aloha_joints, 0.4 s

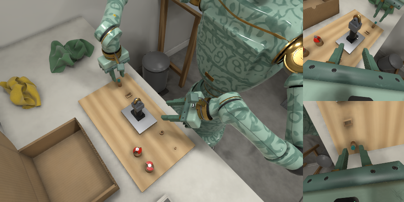R joints 108 34 -97 88 -115 103 -74, 560 -175 87, 0 4 -100, 100 8 1, 30. L joints 56 46 -41 129 -139 75 -9, 503 93 138, 49 -66 -57, -80 -60 0, 50. Torso joints 259. Base. Camera 729 306 697, -31 -42 -85, -83 56 2
[0.974, 0.808, -0.708, 2.252, -2.422, 1.303, -0.153, 0.46, 1.888, 0.599, -1.700, 1.528, -2.006, 1.793, -1.297, 0.27, 0.259, 0.000, 0.000, 0.000]

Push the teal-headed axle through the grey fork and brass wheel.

[0.974, 0.808, -0.709, 2.252, -2.422, 1.303, -0.152, 0.46, 1.898, 0.595, -1.720, 1.532, -2.023, 1.805, -1.295, 0.27, 0.259, 0.000, 0.000, 0.000]
